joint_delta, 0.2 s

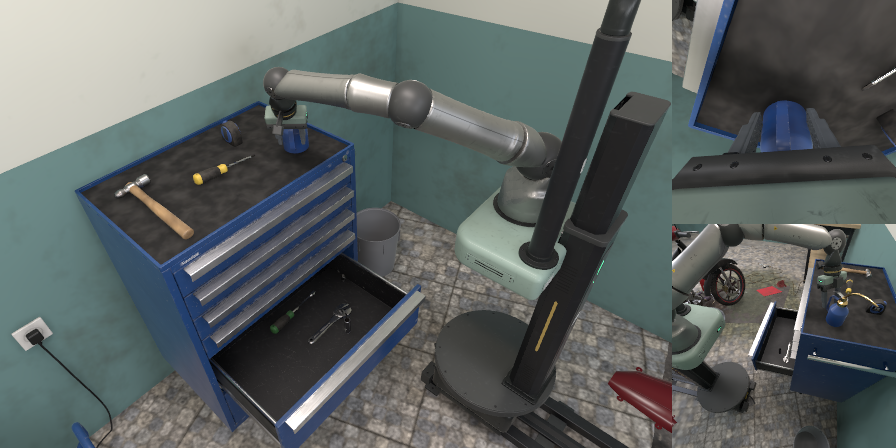R joints -57 59 -60 63 32 71 60, 652 271 656, 22 -26 -94, 76 64 0, 56. Torso joints 528. Base. Camera -278 1022 1374, 53 -52 -67, -73 -68 -5

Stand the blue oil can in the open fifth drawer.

R499500501503500497499500 B500500500
